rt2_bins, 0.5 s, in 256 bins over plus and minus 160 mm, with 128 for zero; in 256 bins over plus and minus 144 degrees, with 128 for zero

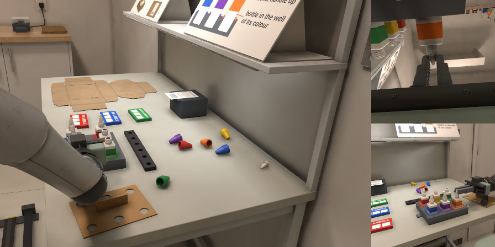R 335 89 98, -1 100 -1, -100 -1 0, 11. Base. Camera 292 -695 465, 37 84 -39, 92 -38 5

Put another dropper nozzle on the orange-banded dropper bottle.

0 128 128 128 128 128 128 196 128 128 128
